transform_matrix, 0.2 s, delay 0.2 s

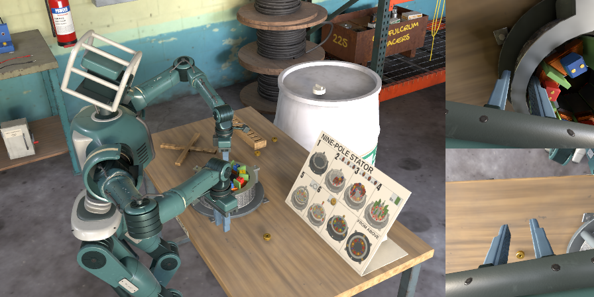R 365 -300 132, 1 0 -100, -51 86 0, 30. L 427 125 85, 0 -2 -100, -14 -99 2, 29. Base. Camera 279 -1450 1130, 7 85 -53, 99 -12 -5
right matrix: -0.861 -0.508 0.006 0.365 -0.508 0.861 -0.001 -0.300 -0.005 -0.004 -1.000 0.132; gripper: 0.030
left matrix: 0.990 -0.144 -0.001 0.427 -0.144 -0.989 -0.022 0.125 0.002 0.022 -1.000 0.085; gripper: 0.029
base: 0.000 0.000 0.000

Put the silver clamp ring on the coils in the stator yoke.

right matrix: -0.460 -0.888 0.003 0.446 -0.888 0.460 0.000 -0.274 -0.001 -0.003 -1.000 0.100; gripper: 0.044
left matrix: 0.990 -0.144 -0.005 0.428 -0.144 -0.989 -0.028 0.123 0.000 0.029 -1.000 0.093; gripper: 0.038
